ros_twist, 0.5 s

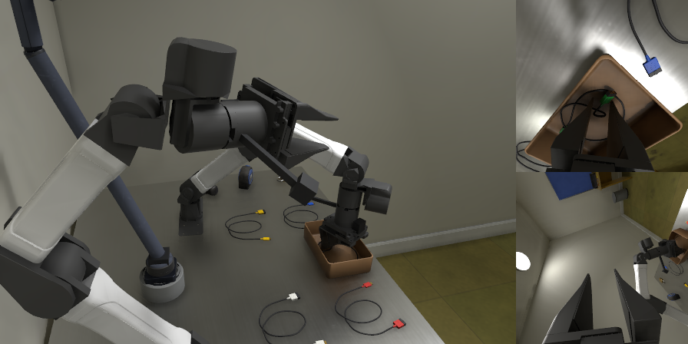R 281 -254 1283, 85 50 -17, -20 2 -98, 40. L 428 100 817, -4 -2 -100, 81 58 -4, 28. Camera 127 -738 1484, 12 88 -46, 99 -13 1

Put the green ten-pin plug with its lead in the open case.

right_twist: {linear: {x: 0.000, y: 0.000, z: 0.000}, angular: {x: 0.00, y: 0.00, z: 0.00}}
right_gripper: {position: 0.040}
left_twist: {linear: {x: 0.010, y: -0.010, z: 0.024}, angular: {x: -0.03, y: -0.05, z: 0.00}}
left_gripper: {position: 0.028}
